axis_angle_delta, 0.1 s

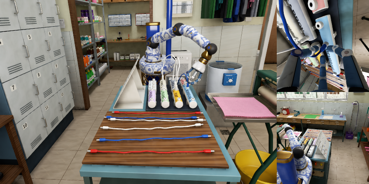R 562 255 914, 4 -49 -87, 74 60 -31, 27, tips 0 -21 147, 18 10 147, -18 11 146. Base. Camera 1825 9 1345, -92 -8 -37, -8 100 -4

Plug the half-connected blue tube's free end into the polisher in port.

position: -0.5 1.2 2.1; rotation: 0.65 -0.31 -0.69 0.3; gripper: 2.7; thumb: 0.0 0.0 0.0; index: 0.0 0.0 0.0; middle: 0.0 0.1 0.0
base: 0.0 0.0 0.0
